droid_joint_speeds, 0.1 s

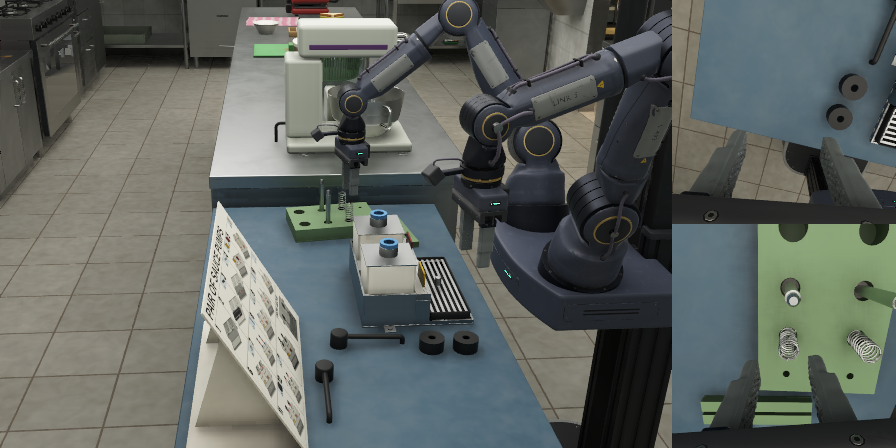R joints 8 31 -5 95 -21 52 -15, 477 -323 126, 0 0 -100, 26 -96 0, 38. L joints -1 -2 -14 108 -22 71 3, 341 352 271, 0 0 -100, 17 -98 0, 58. Torso joints 528. Base. Camera 668 1473 820, -8 -91 -40, -100 8 1

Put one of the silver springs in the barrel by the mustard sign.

[0.04, 0.10, -0.02, 0.04, -0.02, -0.15, -0.01, 0.66, 0.00, 0.00, 0.00, 0.00, 0.00, 0.00, 0.00, 0.47, 0.001, 0.000, 0.000, 0.00]
